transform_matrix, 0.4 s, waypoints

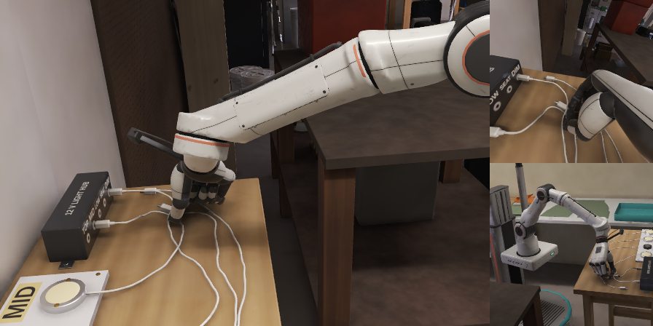R 795 -181 -1, 38 1 -93, 2 -100 -1, 0, tips 25 52 154, 27 71 156, 9 62 93, -14 58 83, -30 58 75. Camera 429 604 503, 24 -87 -42, -97 -24 -6
matrix: 0.927 0.018 0.376 0.795 0.014 -1.000 0.015 -0.181 0.376 -0.008 -0.927 -0.001; gripper: 0.000; thumb: 0.025 0.052 0.154; index: 0.027 0.071 0.156; middle: 0.009 0.062 0.093; ring: -0.014 0.058 0.083; little: -0.030 0.058 0.075

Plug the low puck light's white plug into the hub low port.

matrix: 0.926 0.018 0.377 0.768 0.014 -1.000 0.013 -0.184 0.377 -0.007 -0.926 0.004; thumb: 0.025 0.058 0.153; index: 0.028 0.065 0.153; middle: 0.009 0.064 0.089; ring: -0.014 0.060 0.080; little: -0.030 0.059 0.073
